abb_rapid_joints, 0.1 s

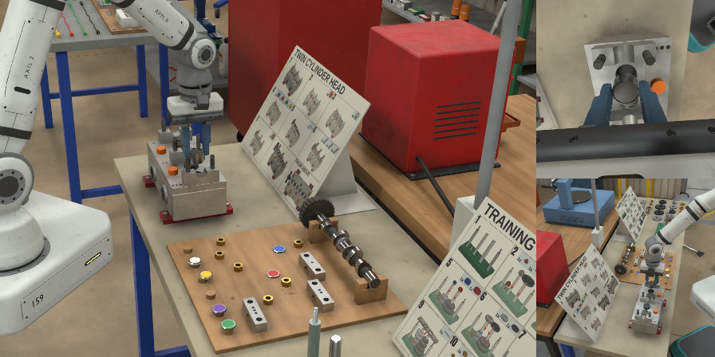R joints -70 18 116 0 46 113, 218 423 145, 0 0 -100, -68 -73 0, 31. Torso joints 491. Base. Camera 1042 -884 871, -40 80 -46, 89 46 2
MoveAbsJ [-69.6,18.1,116.2,-0.2,45.9,112.5], vmax, fine, tool0;
g_MoveTo 31.3;
Set_torso [491.3];
Set_base [0.0,0.0,0.0];

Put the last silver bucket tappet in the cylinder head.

MoveAbsJ [-69.5,18.9,117.0,0.2,43.9,112.2], vmax, fine, tool0;
g_MoveTo 0.4;
Set_base [0.3,0.0,0.0];
